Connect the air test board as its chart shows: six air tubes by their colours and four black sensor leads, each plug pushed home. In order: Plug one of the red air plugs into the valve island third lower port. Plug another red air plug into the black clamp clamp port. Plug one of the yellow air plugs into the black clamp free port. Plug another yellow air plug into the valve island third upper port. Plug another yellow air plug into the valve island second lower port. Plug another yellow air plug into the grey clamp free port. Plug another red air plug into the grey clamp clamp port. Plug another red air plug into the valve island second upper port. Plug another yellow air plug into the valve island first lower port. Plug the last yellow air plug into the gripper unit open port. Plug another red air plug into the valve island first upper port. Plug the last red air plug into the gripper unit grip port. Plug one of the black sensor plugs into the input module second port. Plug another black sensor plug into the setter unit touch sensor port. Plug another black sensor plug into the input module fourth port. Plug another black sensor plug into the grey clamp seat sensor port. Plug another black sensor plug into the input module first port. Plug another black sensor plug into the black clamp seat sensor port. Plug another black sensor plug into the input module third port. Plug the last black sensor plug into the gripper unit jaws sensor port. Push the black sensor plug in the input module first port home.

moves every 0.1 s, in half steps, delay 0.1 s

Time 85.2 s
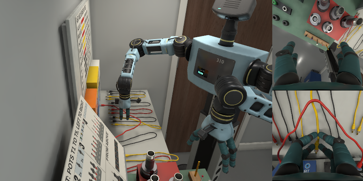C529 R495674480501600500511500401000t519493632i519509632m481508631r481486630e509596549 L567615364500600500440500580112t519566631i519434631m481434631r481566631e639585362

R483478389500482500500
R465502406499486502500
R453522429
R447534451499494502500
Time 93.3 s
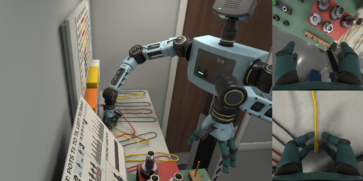C529 R473705501500600499443500418017t519484631i519517631m481518631r481482631e512605549 L567615364500600500440500580112t519566631i519434631m481434631r481566631e639585362

Rt500505500i500496500m500495500r500505500
R503510503i500496500m500495500
R503508503i500496500m500495500r500505500
R503506503m500495500
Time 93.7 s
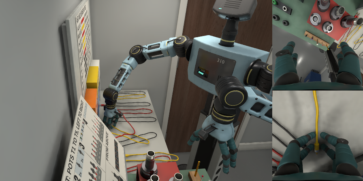C529 R473705501500600500443500418009t519488631i519514631m481516631r481482631e512605549 L567615364500600500440500580112t519566631i519434631m481434631r481566631e639585362

R503502503t500505500i500496500m500494500r500506500
R502496501i500496500m500494500r500501500
R502488501t500505500i500496500m500494500
R502476501t500505500i500495500m500499499
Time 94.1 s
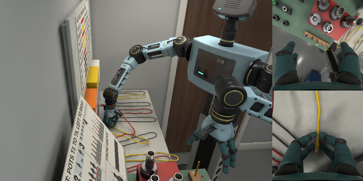C529 R473705502501600500443500418003t519492632i519510631m481511632r481484632e512604550 L567616364500600500440500580112t519566631i519434631m481434631r481566631e639585362

R503464500498500499500t500506499
R504470501t500507499i500494499m500501499
R504482501t500503499i500497499m500498500r500502500
Rt500508496i500489495m500490497r500510497
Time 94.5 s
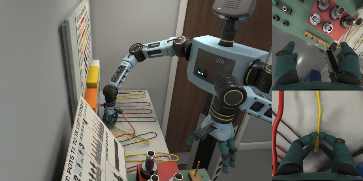C529 R474700502501600499443500418001t519493633i519510633m481512631r481483632e512602552 L567615364500600500440500580112t519566631i519434631m481434631r481566631e639585362

Rt500513493i500482491m500483493r500517493
Rt500516491i500477488m500479489r500522490
hold
Rm500480490r500520491
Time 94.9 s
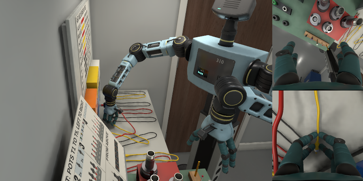C529 R474700502501600499443500418000t519493632i519510632m481510631r481486631e512602552 L567615364500600500440500580112t519566631i519434631m481434631r481566631e639585362

Rr500519491
R502514501
R502530501
R502532501t500511494i500483491m500485492r500515493
R502520501t500499497i500497496m500498497r500504497
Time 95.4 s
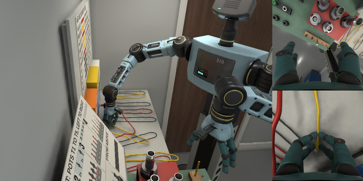C529 R474703502502600499443500418000t519493632i519509632m481510631r481486631e512604551 L567615364500600500440500580112t519566631i519434631m481434631r481566631e639585362

Rt500489499i500509499m500509500r500495500
R502502501t500487499i500512499m500511500r500493500
Rt500487501i500513501m500511501r500492501
Rt500494501i500507501m500506501r500495501
